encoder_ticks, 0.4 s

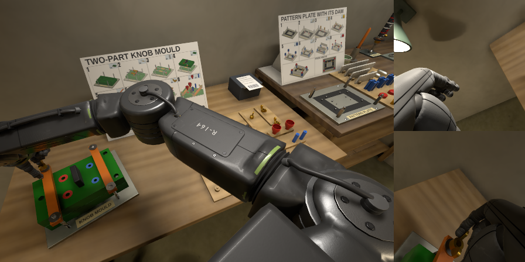R joints 89 -6 -97 62 56 -74 80, 604 118 104, -1 0 -100, 100 -8 -1, 27, tips 12 11 105, 14 63 105, 6 37 62, -8 34 56, -18 32 50. L joints -7 118 26 110 103 -64 33, 477 345 344, 0 0 -100, -100 0 0, 81, tips 13 10 103, 18 -89 104, 3 -90 105, -11 -90 102, -24 -88 86. Torso joints 664. Base. Head -38 46. Camera 117 -46 536, 55 -44 -72, -62 -78 0
3061,1979,943,2758,2687,1204,2960,27,12,11,105,14,63,105,6,37,62,-8,34,56,-18,32,50,1970,3393,2346,3295,3223,1318,2425,81,13,10,103,18,-89,104,3,-90,105,-11,-90,102,-24,-88,86,664,0,0,2048,1612,2567

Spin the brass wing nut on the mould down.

3080,2036,925,2914,2682,1161,3052,30,12,11,105,12,70,105,6,37,62,-8,34,56,-18,32,50,1974,3390,2345,3296,3222,1315,2424,81,13,10,103,18,-89,104,3,-90,105,-11,-90,102,-24,-88,86,664,0,0,2048,1613,2567
